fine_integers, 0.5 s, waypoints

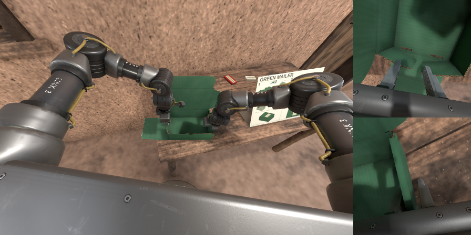R 531 -137 23, 38 0 -92, 13 -99 5, 24. L 493 120 84, 16 2 -99, -98 -12 -16, 46. Base. Head 8 55. Camera 117 11 650, 57 8 -82, 14 -99 0
53124,-13705,2338,30460,2115,6064,2378,49252,12026,8353,-22609,19915,-1597,4581,0,0,0,1410,9589

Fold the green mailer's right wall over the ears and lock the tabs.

53485,-13857,585,29540,1742,6631,2378,49313,11924,7698,-22679,19962,-1517,4650,7,0,-7,1383,9580
